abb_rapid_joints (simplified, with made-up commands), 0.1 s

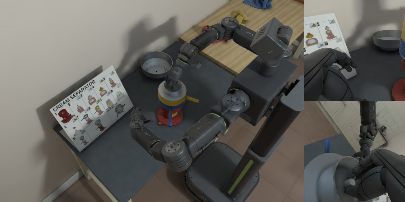R joints 89 10 -89 99 92 -47 -15, 405 175 1057, 11 14 -98, -18 98 12, 8, tips 12 29 105, 17 51 106, 3 48 106, -10 43 102, -23 45 92. L joints 95 91 -125 102 -20 26 130, 443 360 941, 4 -60 -80, -97 17 -17, 64, tips 13 -1 104, 19 -78 105, 5 -78 105, -8 -34 56, -18 -32 50. Torso joints 762. Base. Camera -141 894 2117, 42 -43 -80, -72 -70 0
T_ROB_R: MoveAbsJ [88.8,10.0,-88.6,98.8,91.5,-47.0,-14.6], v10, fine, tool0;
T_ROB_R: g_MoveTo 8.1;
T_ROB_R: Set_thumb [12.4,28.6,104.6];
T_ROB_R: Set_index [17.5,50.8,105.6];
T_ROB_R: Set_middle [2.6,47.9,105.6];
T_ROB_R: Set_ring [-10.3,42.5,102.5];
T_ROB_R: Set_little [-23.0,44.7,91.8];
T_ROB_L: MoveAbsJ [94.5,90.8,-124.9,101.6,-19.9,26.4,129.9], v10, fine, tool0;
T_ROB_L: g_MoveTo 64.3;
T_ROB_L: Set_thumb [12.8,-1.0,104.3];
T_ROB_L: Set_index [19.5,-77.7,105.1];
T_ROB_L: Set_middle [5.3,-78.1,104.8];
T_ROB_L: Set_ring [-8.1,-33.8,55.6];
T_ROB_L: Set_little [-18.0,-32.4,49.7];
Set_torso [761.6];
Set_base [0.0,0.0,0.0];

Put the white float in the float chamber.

T_ROB_R: g_MoveTo 0.0;
T_ROB_R: Set_thumb [12.9,36.1,102.1];
T_ROB_R: Set_index [17.5,45.2,103.6];
T_ROB_R: Set_middle [3.1,45.4,104.1];
T_ROB_R: Set_ring [-10.4,42.9,102.5];
T_ROB_R: Set_little [-23.1,45.2,91.7];
T_ROB_L: g_MoveTo 64.2;
T_ROB_L: Set_thumb [12.1,-0.8,104.3];
T_ROB_L: Set_index [19.5,-77.5,105.1];
T_ROB_L: Set_middle [5.3,-78.5,104.7];
T_ROB_L: Set_ring [-8.2,-33.8,55.1];
T_ROB_L: Set_little [-17.8,-32.4,49.8];
Set_base [-0.1,0.2,0.0];
